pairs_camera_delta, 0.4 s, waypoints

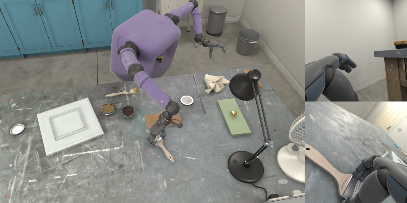R 25 202 1314, 0 69 73, -85 39 -36, 48, tips 17 7 106, 26 70 107, 7 70 107. L 508 -370 1952, 32 95 -2, -87 30 39, 83, tips 17 15 102, 26 -96 105, 7 -96 105. Camera 2010, -1 -69 -73

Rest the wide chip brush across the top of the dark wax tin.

R: position x=-1 y=-22 z=-23 rotation rx=+0.1 ry=+0.0 rz=+0.0 grip=-15 thumb thumb_x=+2 thumb_y=+26 thumb_z=-4 index index_x=+0 index_y=-18 index_z=-5 middle middle_x=+0 middle_y=-10 middle_z=-2 | L: position x=+0 y=+0 z=+0 thumb thumb_x=+0 thumb_y=+0 thumb_z=+0 index index_x=+0 index_y=+0 index_z=+0 middle middle_x=+0 middle_y=+0 middle_z=+0
